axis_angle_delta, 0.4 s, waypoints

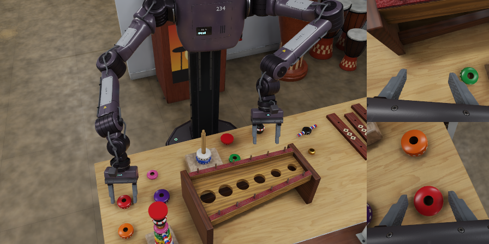R 706 -408 24, 48 -5 -87, -10 -99 0, 69. L 569 136 103, 46 -6 -88, -12 -99 0, 72. Base. Camera 1420 -218 1085, -71 4 -70, 10 99 -5

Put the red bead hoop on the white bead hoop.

right position: 0.1 0.0 -0.7; rotation: -0.31 -0.93 0.19 0.1; gripper: 7.0
left position: 0.0 0.0 0.0; rotation: 0.12 -0.13 -0.98 0.6
base: 0.0 0.0 0.0
